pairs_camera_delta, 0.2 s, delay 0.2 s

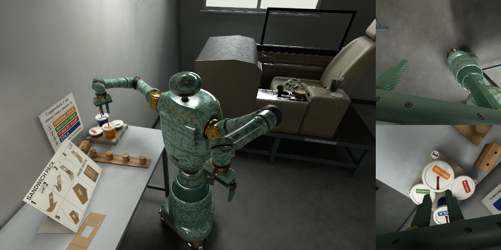R -569 -88 1538, -2 80 59, -80 35 -50, 26. L 113 248 859, 0 81 58, -73 -40 55, 110. Base. Camera 1072, 1 -81 -58

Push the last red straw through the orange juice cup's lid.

R: position x=+1 y=-42 z=-31 rotation rx=-0.7 ry=+0.4 rz=-0.6 grip=+36 | L: position x=+0 y=+0 z=+0 | base forward=+0 left=+0 turn_left=+0.0
